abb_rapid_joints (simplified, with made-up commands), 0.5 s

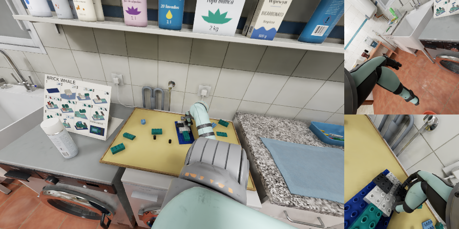R joints -10 27 62 107 55 -101 39, 193 -681 903, 0 0 -100, 52 -86 0, 16, tips 13 19 90, 14 59 92, 5 37 55. L joints 76 55 -53 106 90 -105 97, 541 148 1095, 0 0 -100, -100 0 0, 81, tips 13 10 103, 18 -89 104, 3 -90 105. Torso joints 290. Base. Head -66 36. Camera 69 -81 1431, 28 -74 -61, -91 -41 7
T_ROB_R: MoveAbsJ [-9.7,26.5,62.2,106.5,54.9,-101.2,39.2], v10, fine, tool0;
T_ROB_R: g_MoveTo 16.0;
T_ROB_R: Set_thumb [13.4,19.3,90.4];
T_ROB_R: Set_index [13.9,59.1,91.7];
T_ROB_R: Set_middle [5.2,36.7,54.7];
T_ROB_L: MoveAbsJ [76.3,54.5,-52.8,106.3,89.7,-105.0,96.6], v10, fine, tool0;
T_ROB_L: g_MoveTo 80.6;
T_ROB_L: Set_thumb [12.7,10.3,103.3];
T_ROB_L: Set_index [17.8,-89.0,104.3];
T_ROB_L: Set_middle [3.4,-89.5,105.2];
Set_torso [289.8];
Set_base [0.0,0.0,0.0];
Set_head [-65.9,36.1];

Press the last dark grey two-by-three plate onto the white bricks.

T_ROB_R: MoveAbsJ [-8.1,28.5,63.0,101.1,61.6,-106.0,42.1], v50, fine, tool0;
T_ROB_R: g_MoveTo 1.2;
T_ROB_R: Set_thumb [13.6,23.1,89.2];
T_ROB_R: Set_index [14.1,55.2,90.7];
T_ROB_R: Set_middle [5.2,36.7,54.6];
